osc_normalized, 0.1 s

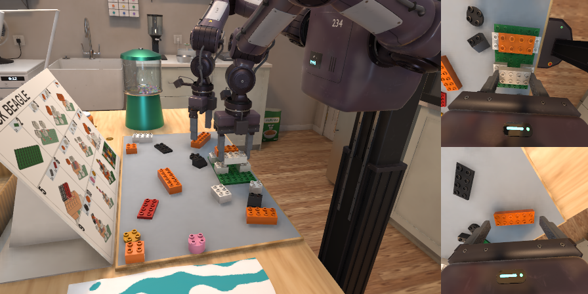R 411 -207 55, 0 0 -100, -57 -82 0, 108. L 367 8 61, 0 0 -100, -100 0 0, 62. Base. Camera 614 698 410, -26 -87 -41, -96 27 5

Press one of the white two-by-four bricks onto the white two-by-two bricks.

[0.000, 0.000, 0.000, 0.000, 0.000, 0.000, -0.97, 0.000, 0.000, 0.000, 0.000, 0.000, 0.000, 0.05, 0.000, 0.000, 0.000]
